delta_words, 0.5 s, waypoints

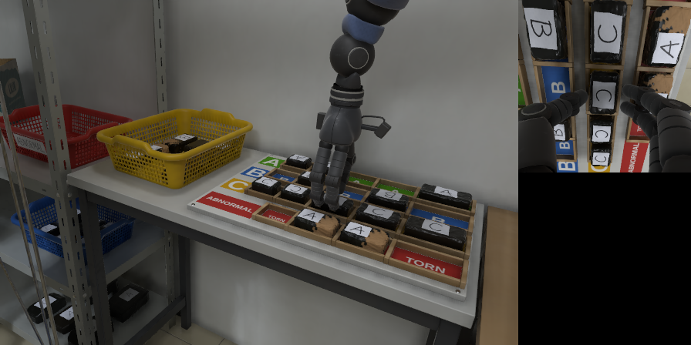R 166 344 730, 0 100 0, -49 0 -87, 52, tips 0 -38 177, 15 37 178, -15 37 179. Base. Camera 398, 2 39 92, 100 -5 0

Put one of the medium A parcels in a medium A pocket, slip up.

R left 53 up 42 away 56 tipaway 1 cw 15 tipleft 1 close 3t500501500i500498500m500498500 B500500500
